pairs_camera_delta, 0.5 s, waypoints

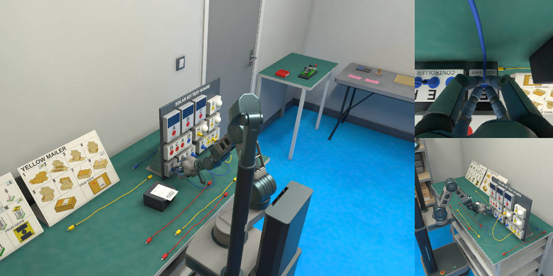R -158 167 1842, -70 20 69, -71 -33 -62, 11, tips 0 -14 159, 15 0 161, 0 16 158, -16 0 158. Base. Camera 1214, 4 -84 -53

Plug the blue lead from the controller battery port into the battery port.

position x=+4 y=+0 z=-3 rotation rx=+0.6 ry=-0.4 rz=+0.6 grip=-1 thumb thumb_x=+0 thumb_y=+0 thumb_z=-3 index index_x=-11 index_y=+0 index_z=-4 middle middle_x=+0 middle_y=+1 middle_z=+0 ring ring_x=+0 ring_y=+0 ring_z=+0 | base forward=+0 left=+0 turn_left=+0.1
